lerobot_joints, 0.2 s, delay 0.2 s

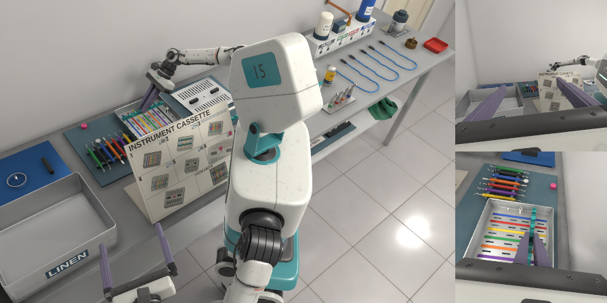R joints 96 75 -120 63 -36 56 -79, 530 -514 910, 44 44 -78, 71 -71 0, 11. L joints 8 34 44 123 -61 91 -18, 362 262 1197, 42 -90 -7, -88 -43 22, 128. Torso joints 386. Base. Camera 180 764 2093, -2 -68 -73, -99 -9 11
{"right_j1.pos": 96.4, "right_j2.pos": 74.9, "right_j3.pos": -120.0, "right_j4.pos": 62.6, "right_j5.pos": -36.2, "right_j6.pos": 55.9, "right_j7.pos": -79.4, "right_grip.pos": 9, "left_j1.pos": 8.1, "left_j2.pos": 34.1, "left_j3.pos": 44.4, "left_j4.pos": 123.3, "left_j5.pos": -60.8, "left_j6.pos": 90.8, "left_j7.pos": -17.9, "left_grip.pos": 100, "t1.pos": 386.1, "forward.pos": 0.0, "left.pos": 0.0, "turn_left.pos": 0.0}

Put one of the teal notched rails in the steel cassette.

{"right_j1.pos": 95.9, "right_j2.pos": 74.8, "right_j3.pos": -119.8, "right_j4.pos": 62.2, "right_j5.pos": -35.7, "right_j6.pos": 56.2, "right_j7.pos": -80.3, "right_grip.pos": 0, "left_j1.pos": 8.1, "left_j2.pos": 34.1, "left_j3.pos": 44.4, "left_j4.pos": 123.3, "left_j5.pos": -60.8, "left_j6.pos": 90.9, "left_j7.pos": -17.9, "left_grip.pos": 100, "t1.pos": 386.1, "forward.pos": 0.0, "left.pos": 0.0, "turn_left.pos": 0.0}
